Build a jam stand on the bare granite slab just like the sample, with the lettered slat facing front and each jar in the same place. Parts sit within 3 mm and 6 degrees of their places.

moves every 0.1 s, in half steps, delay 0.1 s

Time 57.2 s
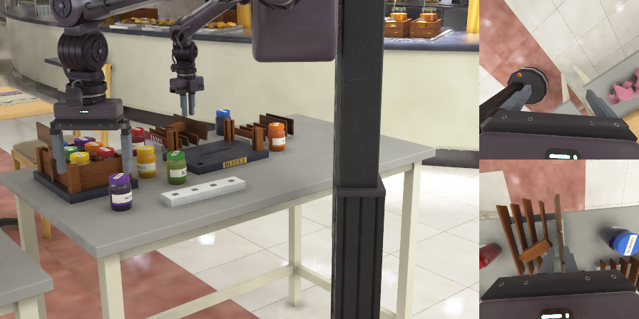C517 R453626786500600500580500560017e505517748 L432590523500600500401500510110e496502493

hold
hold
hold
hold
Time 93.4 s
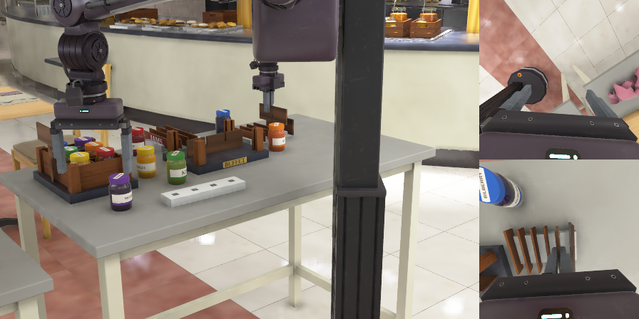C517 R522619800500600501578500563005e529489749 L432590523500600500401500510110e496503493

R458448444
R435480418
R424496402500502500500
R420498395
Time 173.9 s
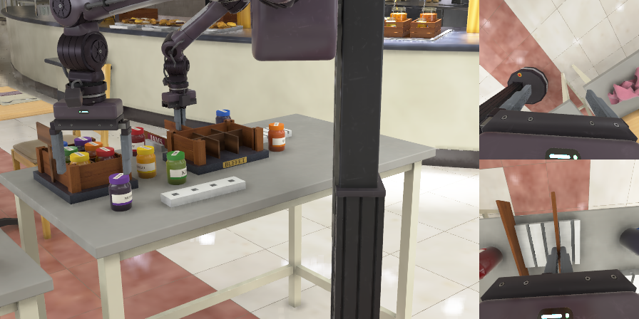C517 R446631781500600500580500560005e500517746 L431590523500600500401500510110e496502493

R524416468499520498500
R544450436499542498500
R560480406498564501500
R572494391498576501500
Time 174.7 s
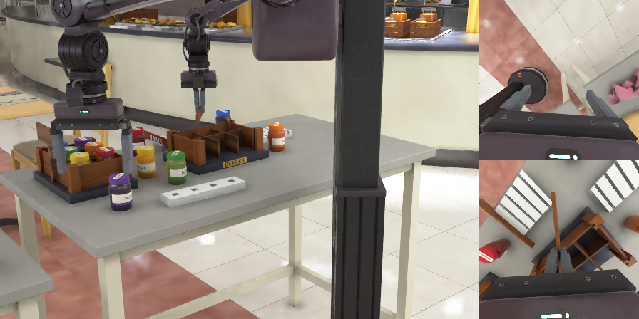C517 R470616746500600501598500480005e535509752 L432590523500600500401500510110e496502493

R576500386498580501500e545498492
R570498395497574499500e532500494
R561500410499562498500
R539508443499540498500
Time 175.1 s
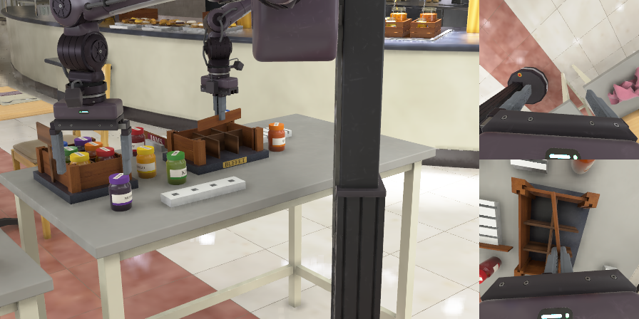C517 R487615720500600501567501426005e543508750 L432590523500600500401500510110e496502493

R520514475499518498500
R507510493500506500500
R502502499498502501500
R503498501
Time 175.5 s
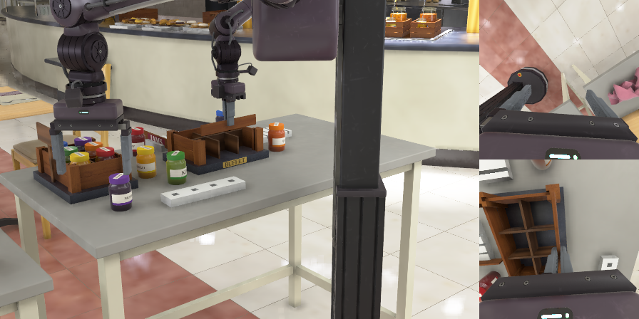C517 R489617716500600500561500421005e542509751 L431590523500600500401500510110e496502493

hold
R503500501
R501510502502500499500
R499518503
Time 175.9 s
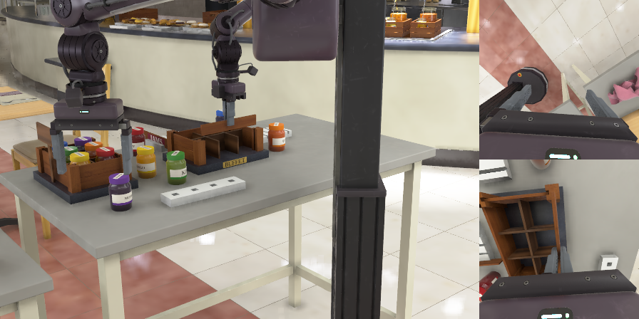C517 R489618716500600500561500420005e541509751 L432590523500600500401500510110e496502493

R499514503
R503508501
R504506499
R503506501
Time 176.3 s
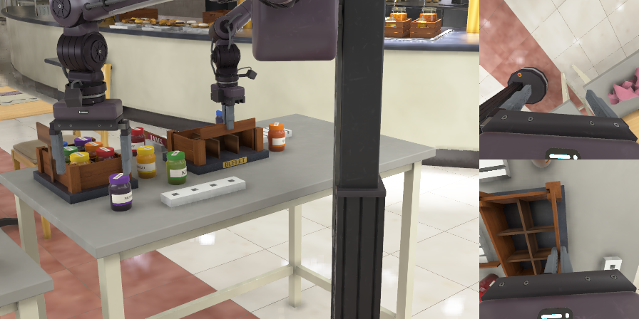C517 R489621717501600501561500420005e540509751 L432590523500600500401500510110e496502493

hold
hold
hold
R502510499
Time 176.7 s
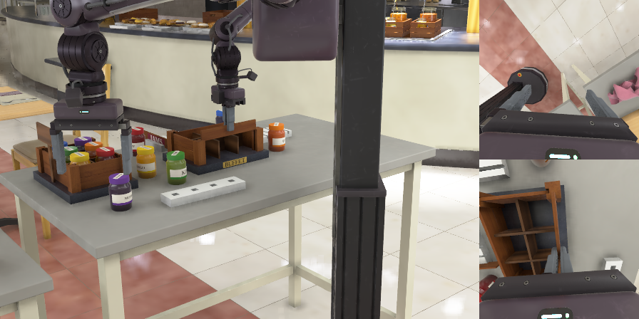C517 R489622717500600501561500420005e539509751 L432590523500600500401500510110e496502493

R503522501
R503532501
R503542501
R503546501
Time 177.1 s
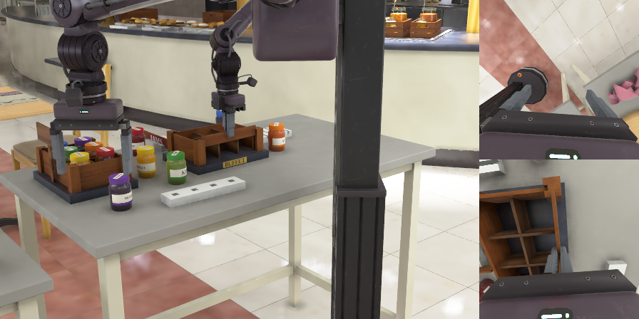C517 R489629717501600501561500421005e534510752 L432590523500600500401500510110e496502493

R502544499
R502536499
R503524501
R504514499
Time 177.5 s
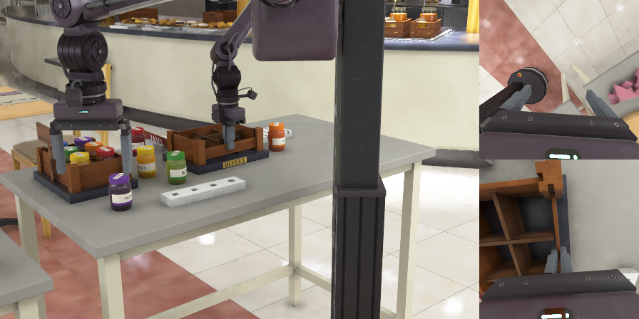C517 R489637717501600501561500421005e527513752 L432590523500600500401500510110e496502493

R503510501500500500513
hold
hold
R500500500
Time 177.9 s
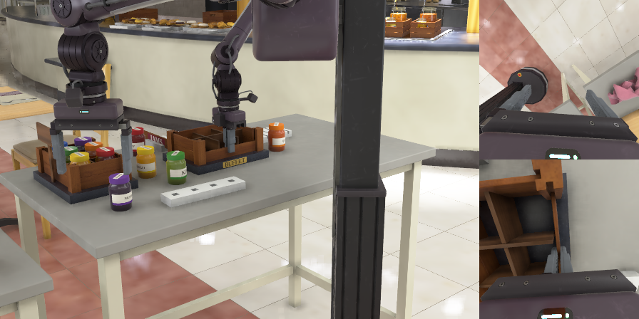C517 R489638717501600501561500421005e526513752 L432590523500600500401500510110e496502493

hold
R502500499
hold
hold
hold
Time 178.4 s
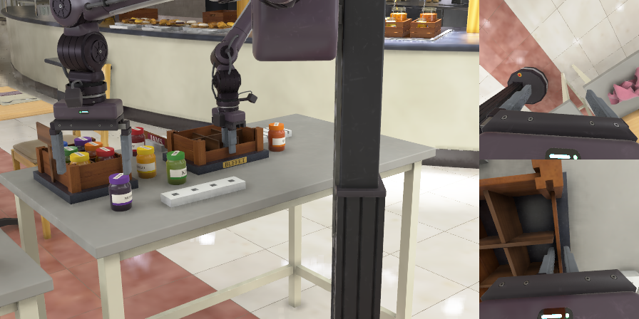C517 R489639717501600501561500421018e526513752 L432590523500600500401500510110e496502493

R503486501
R501468502
R499440503501498502500
R491420508501492502500
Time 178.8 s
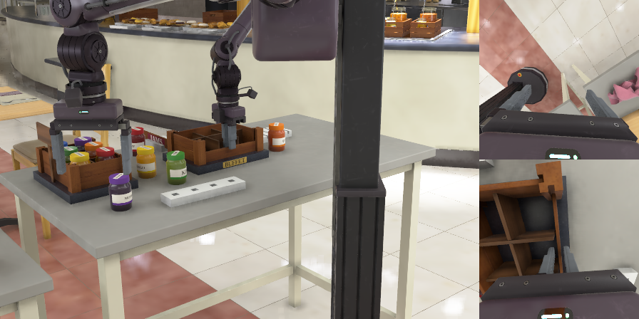C517 R489631717500600501561501421018e532511752 L431590523500600500401500510110e496502493

R470432527500474500500
R443458549500456500500
R418482568500442500500
R403496578499432498500
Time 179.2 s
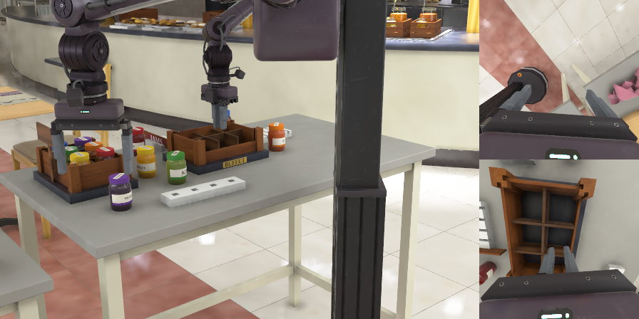C517 R474621729500600500586500449018e533510752 L432590522500600500401500510110e496502493

R402500581500428500500
R405500581501428502500
R407502580501428502500
R404506579501426502500e405508486
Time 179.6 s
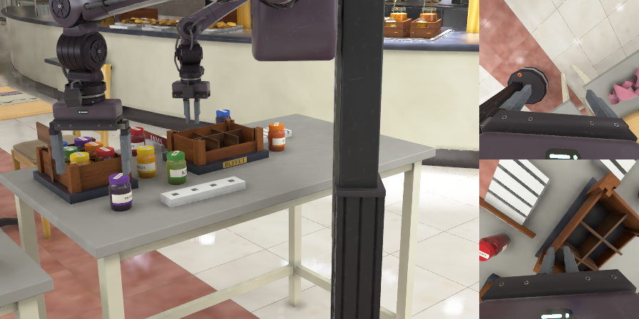C517 R454622745500600500600500495018e517512751 L432590523500600500401500510110e496502493

R407522577501430502500
R410534575503434501500
R422546567502440499500
R431548559501446502500
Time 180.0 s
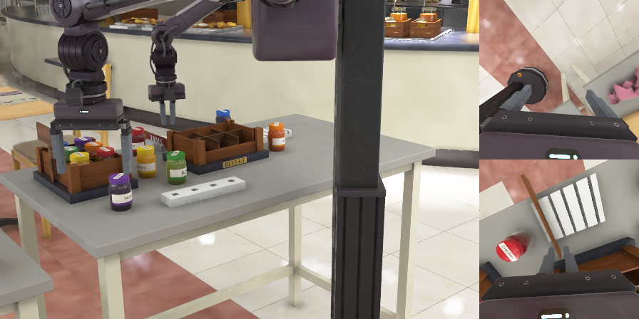C517 R432630762501600499587500549018e494517743 L431590523500600500401500510110e496502493

R454536542501462502500
R480518520501480502500
R497508507
hold
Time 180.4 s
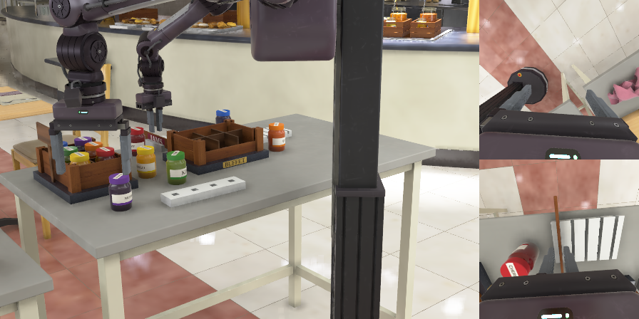C517 R427634767500600499580501561018e483524735 L431590523500600500401500510110e497503493

R504498499503500501500
hold
hold
R503514501
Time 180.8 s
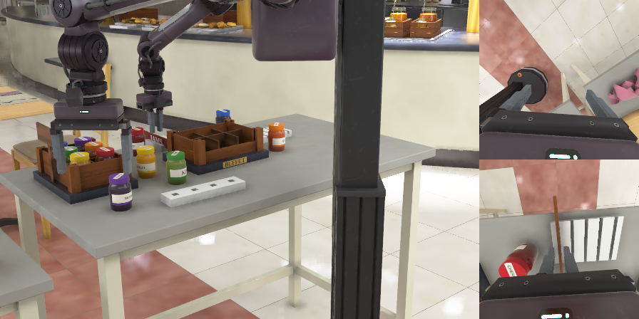C517 R427635767500600500580500561018e483524735 L432590523500600500401500510110e496503493

R504526499
R505528497
R505524497500500500482
R504516499
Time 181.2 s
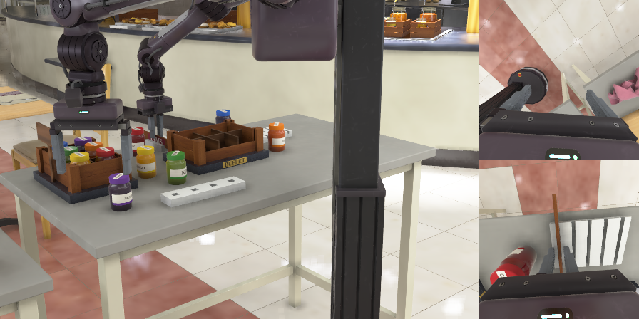C517 R427640767500600500580500561018e481529732 L432590523500600500401500510110e496503493

hold
hold
R503498498
hold
hold
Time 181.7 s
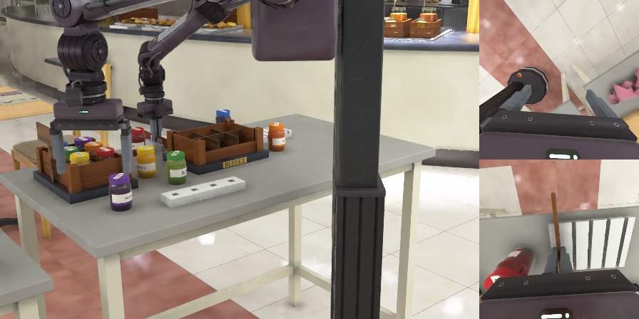C517 R427641767500600500580500561005e481529731 L432590523500600500401500510110e496503493

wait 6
R503488498
R505472497
R504440499e515450526
R504412499
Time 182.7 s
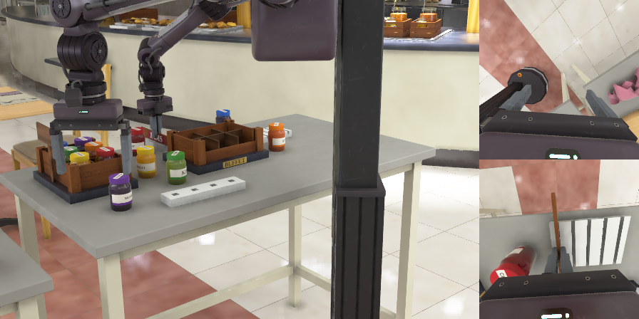C517 R427635767500600500579500561005e483523735 L431590523500600500401500510110e496503493

R510402493499498498500
R519410485499490498500
R543438467500470500500
R569470445500452500500
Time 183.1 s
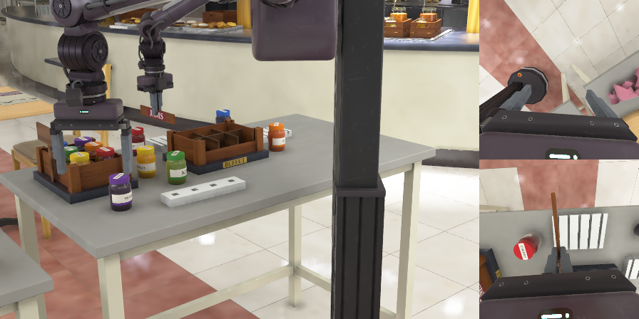C517 R434616761500600501569500573005e495510744 L431590523500600500401500510110e496502493

R587490429499440498500
R596498421497432499500
R597498418498428501500
R598498417500428500500
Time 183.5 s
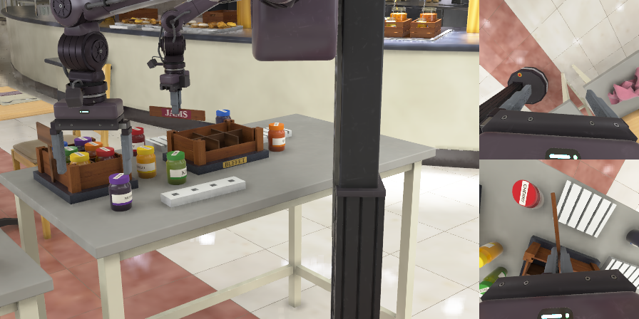C517 R455615744499600500523500597005e516508751 L432590523500600500401500510110e496502493

R598500417499430498500
R598500419499430498500
R598500419499430498500
R596500421499430498500
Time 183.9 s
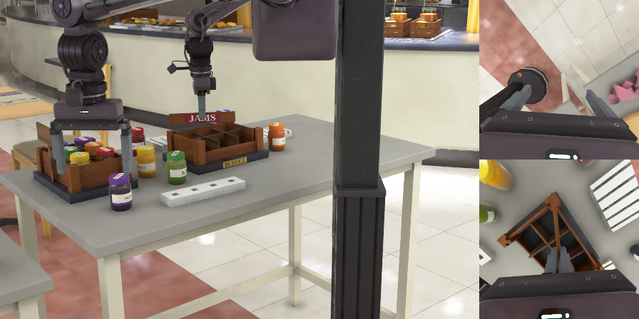C517 R474615729500600500475500597005e534510752 L432590523500600500401500510110e496502493

R586498430498438501500
R570500442498450501500
R544506464500468500500
R519512485499486498500
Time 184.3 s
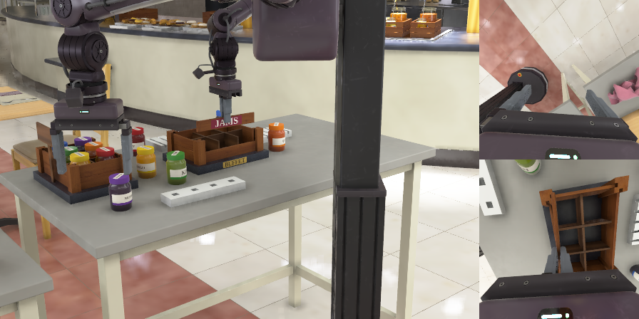C517 R489616716500600500440500580005e544510750 L432590522500600500401500510110e496502493

R507510496
hold
hold
hold
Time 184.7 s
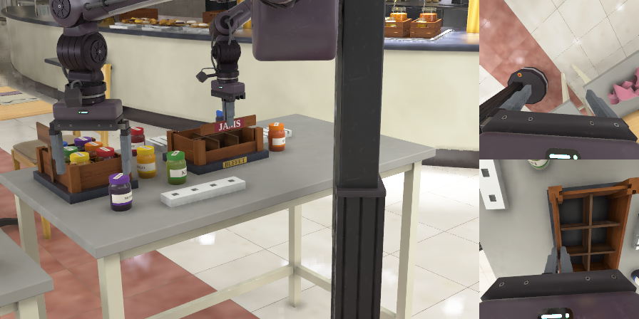C517 R489617716501600500439501580005e544510750 L431590523500600500401500510110e496502493

R502508503
R502518506
R501516504e481496503
R501510502e484496501
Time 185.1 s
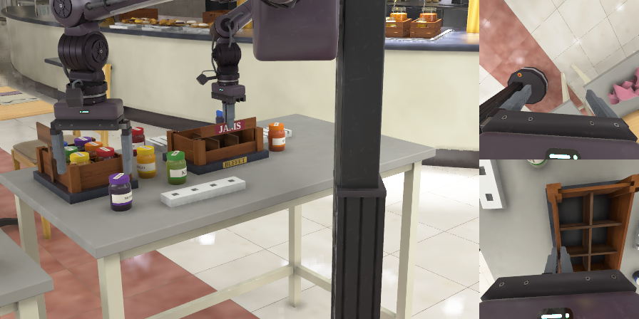C517 R489620717501600500439501580005e541510751 L432590523500600500401500510110e496502493

R502506499e489496505
R503504501
hold
hold
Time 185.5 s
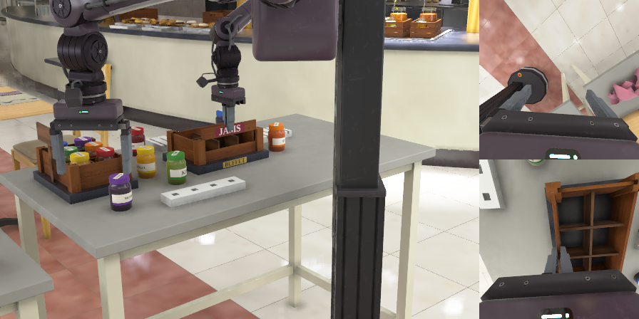C517 R489621717500600500439501580005e540509751 L432590523500600500401500510110e496502493

hold
hold
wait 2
R501502502
hold
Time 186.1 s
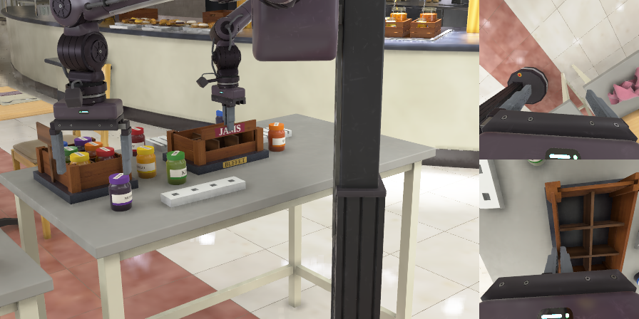C517 R489622717501600500440501580005e540509751 L432590523500600500401500510110e496502493

hold
R502498499
hold
R502506499
R503522501
R501532502
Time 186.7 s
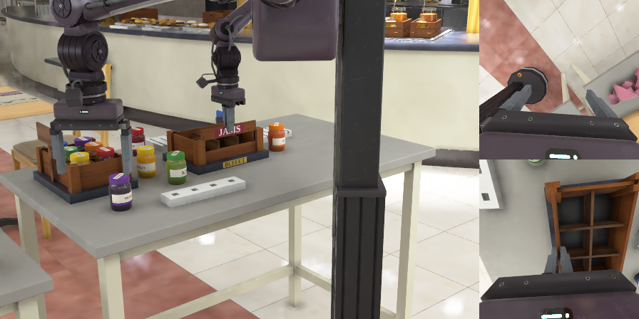C517 R489623717501600500440501580005e538510751 L432590523500600500401500510110e496502493

R500532500
R502526499
R503516501
R504508499501500502513
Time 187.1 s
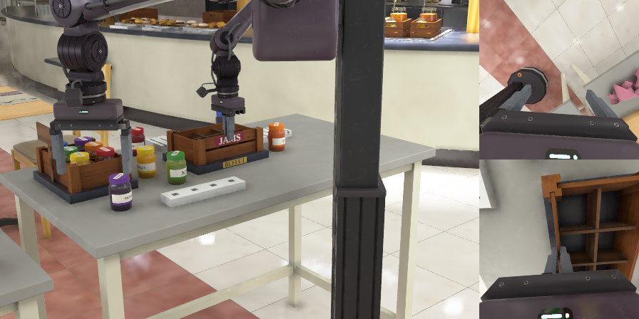C517 R489630717501600500439501580005e534511752 L431590523500600500401500510110e496502493

hold
hold
hold
hold
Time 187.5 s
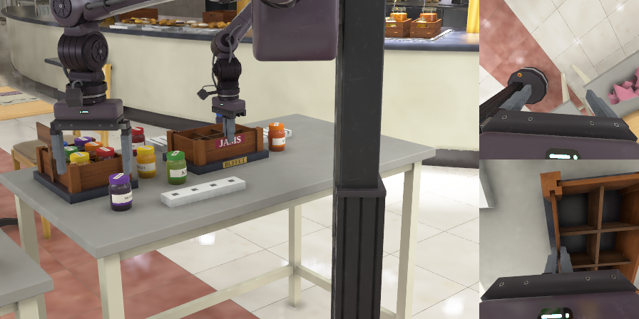C517 R489630717500600500439500580017e533511752 L432590523500600500401500510110e496502493

hold
hold
R502500499
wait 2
R497484499500502500500
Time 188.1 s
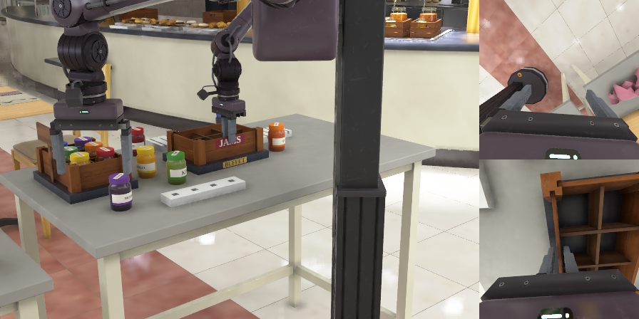C517 R489630717500600500440500580018e533511752 L432590523500600500401500510110e496502493

R488468496500508500500
R460454483500526500500
R429448472499546498540
R403464461499562498540
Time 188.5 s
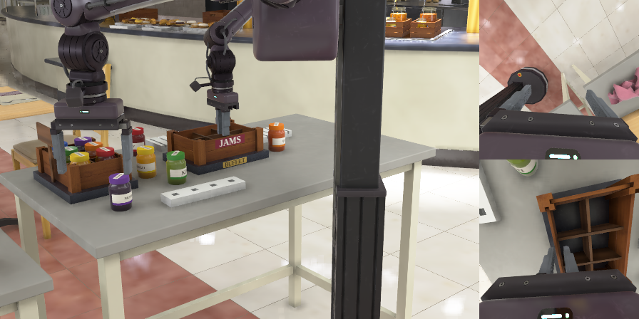C517 R480621713500600500456500590018e529511752 L432590523500600500401500510110e496502493

R388488456502572499540
R384498454502576499539
R385498451500576500500
R387498452500576500500
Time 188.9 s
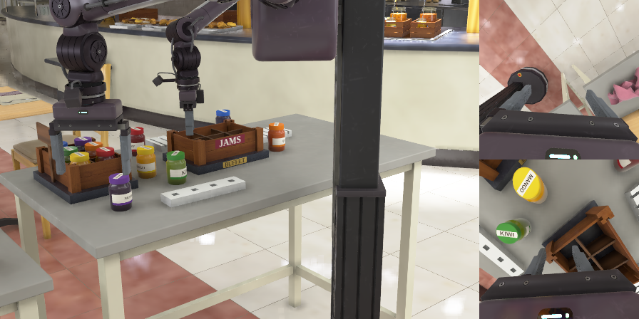C517 R451620702501600500519500598062e501514747 L431590523500600500401500510110e496502493

R391500454500574500500
R402504459500566500500
R419510467501556502500
R449518481499534503500e455512465
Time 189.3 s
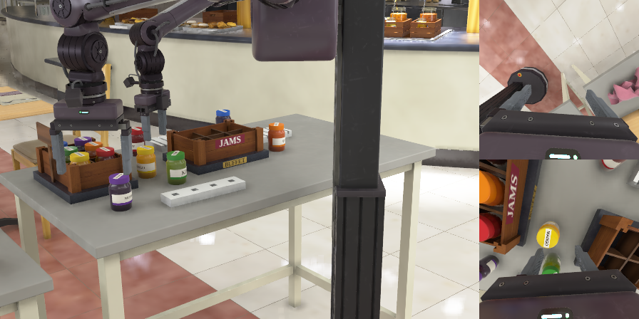C517 R432621693501600500558499581062e483519736 L432590522500600500401500510110e496503493

R480522494499514503500
R497514502
R504504502500500500500
R504498502500500500500
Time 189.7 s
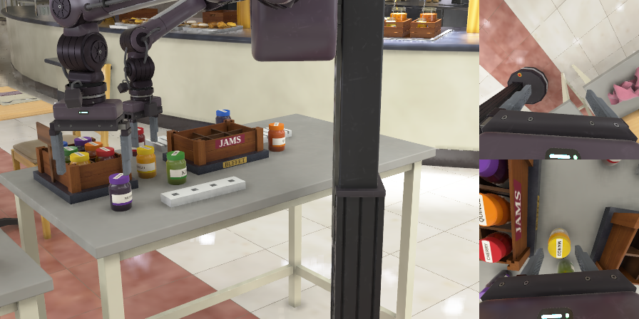C517 R429624692501600500563500577062e480520733 L432590522500600500401500510110e497503493

hold
R501500502
R501510502
R503520501
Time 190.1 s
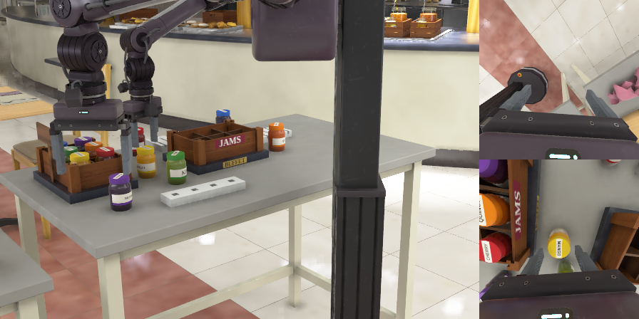C517 R429625692501600500564500577062e480521733 L432590522500600500401500510110e496503493

R504524499
R503520501501500502476
R503512501
R503506501
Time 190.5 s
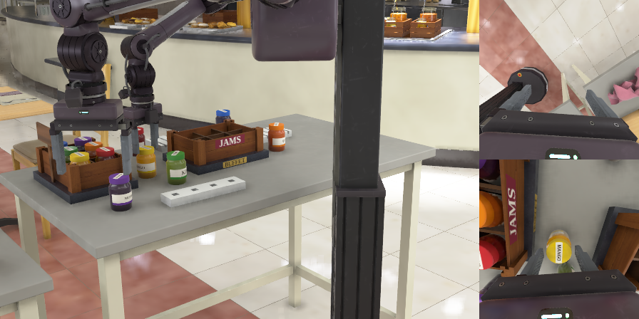C517 R429630692500600500564500577062e479523732 L432590522500600500401500510110e496503493

hold
hold
hold
hold
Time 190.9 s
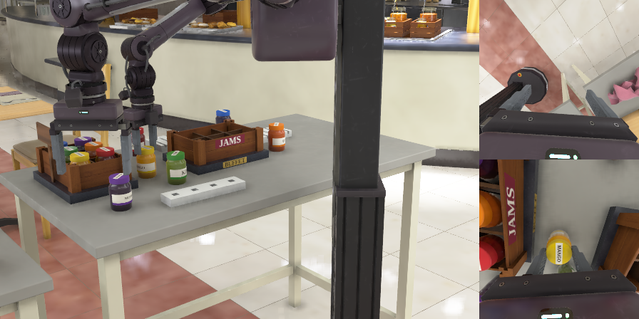C517 R429630692500600500564500577049e479523732 L432590522500600500401500510110e496503493

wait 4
R504498502
hold
hold
hold
R501486502
R501468502
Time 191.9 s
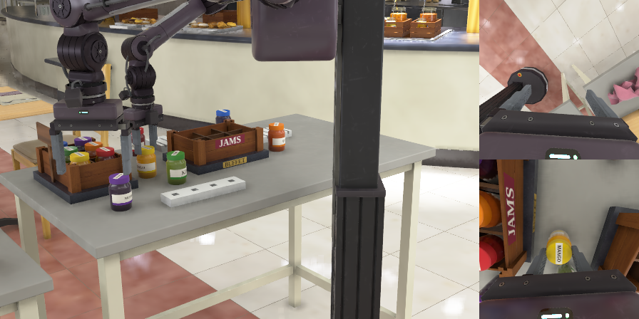C517 R429629693500600500564500577049e480523732 L432590522500600500401500510110e496503493

R502434499
R504402502
R508390509500492500500
R518398520500478500500
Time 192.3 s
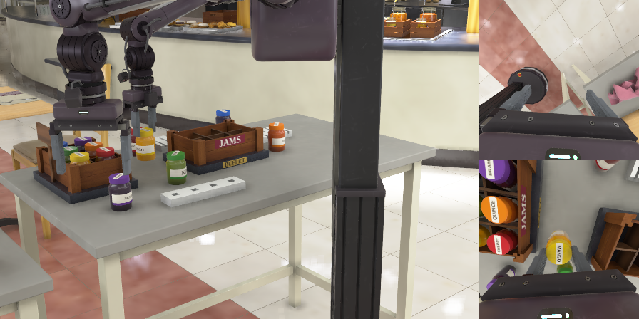C517 R429611693500600500562500579049e483515737 L432590522500600500401500510110e496503493

R536430541500452500500
R553464563500428500500e561470539
R564486576499414498500
R566494579500408500500
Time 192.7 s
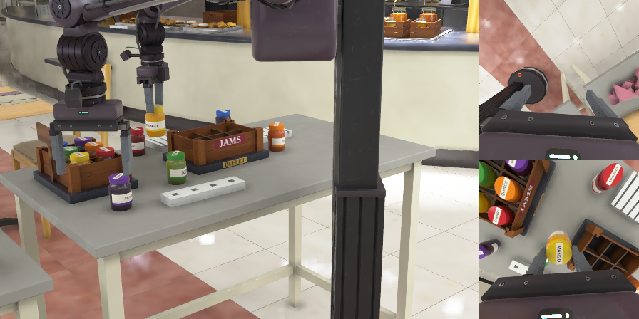C517 R439601705500600500516500599049e497509745 L432590522500600500401500510110e496503493

R567498581500406500500
R566496579500406500500
R560498571500414500500
R553500559500426500500
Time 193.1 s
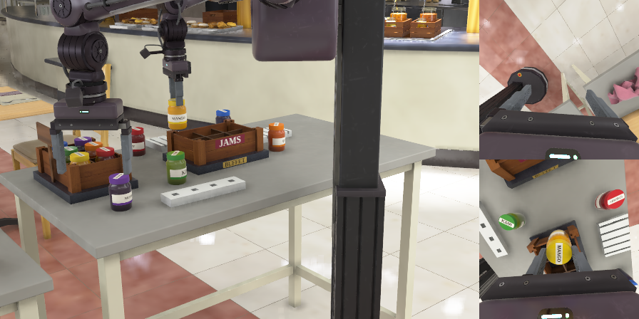C517 R453601723500600500449500586049e517509751 L432590523500600500401500510110e496503493

R534504538500454500500
R515508516500478500500
R505506504
hold
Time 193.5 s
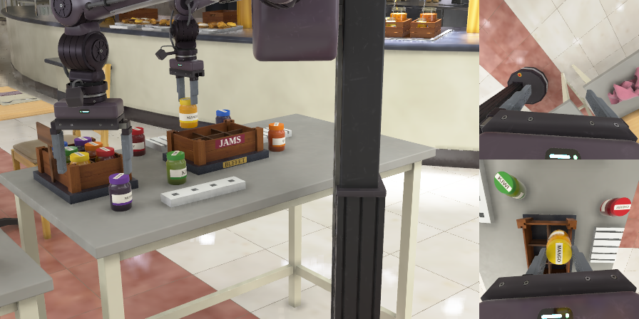C517 R458603728500600500431501572049e523509752 L432590523500600500401500510110e496503493

hold
hold
hold
hold
